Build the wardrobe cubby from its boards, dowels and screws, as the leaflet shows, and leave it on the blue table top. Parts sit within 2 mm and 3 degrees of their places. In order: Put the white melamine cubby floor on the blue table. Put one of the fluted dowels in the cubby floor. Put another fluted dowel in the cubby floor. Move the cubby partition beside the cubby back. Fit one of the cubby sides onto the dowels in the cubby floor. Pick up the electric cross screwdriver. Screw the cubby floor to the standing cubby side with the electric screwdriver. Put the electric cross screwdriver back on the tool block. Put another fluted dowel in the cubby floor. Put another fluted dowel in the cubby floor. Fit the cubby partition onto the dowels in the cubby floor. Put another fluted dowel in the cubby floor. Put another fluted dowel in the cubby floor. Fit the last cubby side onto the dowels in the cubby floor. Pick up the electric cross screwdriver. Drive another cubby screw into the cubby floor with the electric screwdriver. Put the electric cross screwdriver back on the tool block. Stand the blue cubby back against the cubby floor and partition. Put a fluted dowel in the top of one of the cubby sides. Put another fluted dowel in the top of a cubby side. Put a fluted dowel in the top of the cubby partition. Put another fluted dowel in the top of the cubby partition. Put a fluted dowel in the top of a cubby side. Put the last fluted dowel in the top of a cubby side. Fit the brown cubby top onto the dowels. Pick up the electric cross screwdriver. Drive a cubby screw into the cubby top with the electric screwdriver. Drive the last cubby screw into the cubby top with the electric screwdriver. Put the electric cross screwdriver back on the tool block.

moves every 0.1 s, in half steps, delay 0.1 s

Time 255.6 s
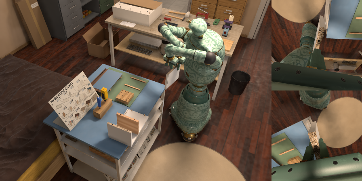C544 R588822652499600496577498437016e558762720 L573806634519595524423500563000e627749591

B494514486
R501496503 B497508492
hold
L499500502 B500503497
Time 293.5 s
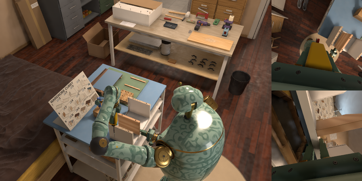C544 R505891543411500545500400500016e596840544 L467779476498600500524500597042e459741406

R505506498500500500510
R505506498500500500509
hold
R501502498
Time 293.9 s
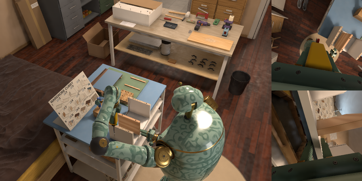C544 R505891542411500545500400500025e596840544 L467779476498600500524500597042e459741406

R498502499
R492502503
R486502507
hold
hold
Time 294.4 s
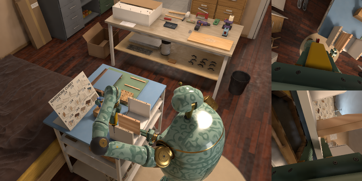C544 R504891543411500545500400501025e595840543 L467779476498600500524500597042e459741406

hold
R500504500500500500475
hold
R500506500
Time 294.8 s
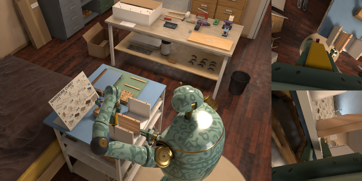C544 R503891543411500545500400500016e595840543 L467779476498600500524500597042e459741406

hold
hold
hold
R511490496495500491500e511482534
R519474491491500482500
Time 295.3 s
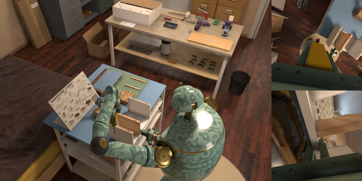C544 R503891543411501545500400501016e595840543 L467779476498600501524500597042e459741406

R525466490489500477500
R525464490490498480500
R523458489489500477500
R523450489488500474500
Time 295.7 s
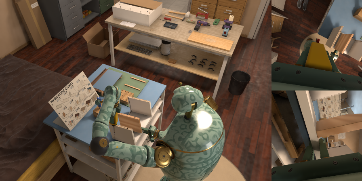C544 R509883541413520545482402509016e601833554 L467779476498600501524500597042e459741406

R522450490488498474500
R518452491488498474500
R515454492487500476500
R511456494489498477500
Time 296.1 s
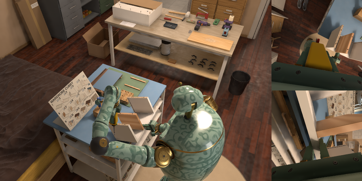C544 R514871538422548541457412523016e606824563 L467779476498600500524500597042e459741406

R506458496489498477500
R504458497489498477500
R503446499488500474500e475452526
R500428500487498472500
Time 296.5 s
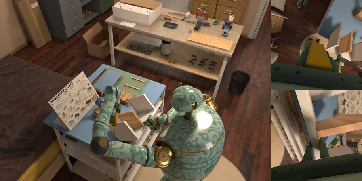C544 R515863538435568534440426531016e604818567 L467779476498600500524500597042e459741406

R496408500486498474500
R493390501487500476500
R492386503485504475500
R492394503484510477500
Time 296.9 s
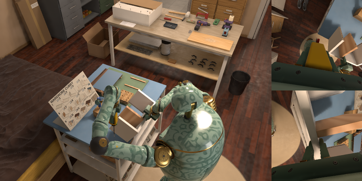C544 R516844537460589521420455541017e593802573 L467779476498600500524500597042e459741406

R495422502487526485500
R498454504494540495500
R500476504496546500500
R498486504498548504500
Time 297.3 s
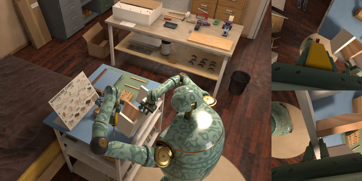C544 R517832537483597515429477567016e582783574 L467779476498600500524500597042e459741406

R498490504498548504500
R501490503499546502500
R502490501499546502500
R502490501499546502500
